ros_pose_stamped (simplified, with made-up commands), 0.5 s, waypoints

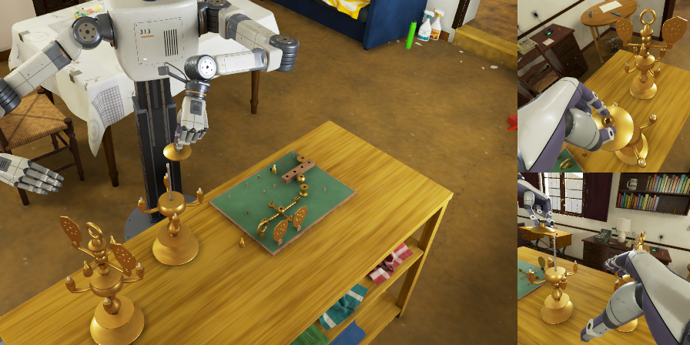R 550 -425 1179, 2 69 -72, 79 44 44, 96, tips 15 -12 123, 21 106 124, 4 106 125, -13 107 122, -28 104 102. L 588 -69 1234, -5 -37 -93, -99 13 0, 8, tips 15 -30 124, 17 -60 126, 7 -45 63, -10 -43 56, -22 -42 51. Base. Camera 1721 -324 2156, -68 31 -66, 38 93 4
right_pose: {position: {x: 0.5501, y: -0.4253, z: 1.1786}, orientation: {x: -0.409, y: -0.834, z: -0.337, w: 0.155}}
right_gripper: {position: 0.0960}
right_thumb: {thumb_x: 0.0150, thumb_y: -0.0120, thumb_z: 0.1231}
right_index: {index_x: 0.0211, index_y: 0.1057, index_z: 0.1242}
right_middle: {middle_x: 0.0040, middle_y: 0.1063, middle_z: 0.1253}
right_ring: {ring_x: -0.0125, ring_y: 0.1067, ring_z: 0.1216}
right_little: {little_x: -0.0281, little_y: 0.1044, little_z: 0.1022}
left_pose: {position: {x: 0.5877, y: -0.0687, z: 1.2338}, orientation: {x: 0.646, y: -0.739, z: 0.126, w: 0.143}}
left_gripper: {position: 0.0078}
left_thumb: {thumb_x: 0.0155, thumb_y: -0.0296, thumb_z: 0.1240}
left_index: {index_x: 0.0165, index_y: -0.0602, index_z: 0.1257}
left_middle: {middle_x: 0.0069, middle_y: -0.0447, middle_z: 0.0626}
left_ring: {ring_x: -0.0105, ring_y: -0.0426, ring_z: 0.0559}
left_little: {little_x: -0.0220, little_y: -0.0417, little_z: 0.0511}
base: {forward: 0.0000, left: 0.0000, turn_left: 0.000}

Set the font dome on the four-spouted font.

right_pose: {position: {x: 0.5503, y: -0.4254, z: 1.1784}, orientation: {x: -0.409, y: -0.834, z: -0.337, w: 0.155}}
left_pose: {position: {x: 0.6099, y: -0.1044, z: 1.2310}, orientation: {x: 0.644, y: -0.740, z: 0.128, w: 0.146}}
left_gripper: {position: 0.0000}
left_thumb: {thumb_x: 0.0177, thumb_y: -0.0448, thumb_z: 0.1198}
left_index: {index_x: 0.0183, index_y: -0.0443, index_z: 0.1194}
left_middle: {middle_x: 0.0069, middle_y: -0.0447, middle_z: 0.0625}
left_ring: {ring_x: -0.0107, ring_y: -0.0428, ring_z: 0.0556}
left_little: {little_x: -0.0213, little_y: -0.0408, little_z: 0.0518}
base: {forward: 0.0000, left: -0.0001, turn_left: 0.000}
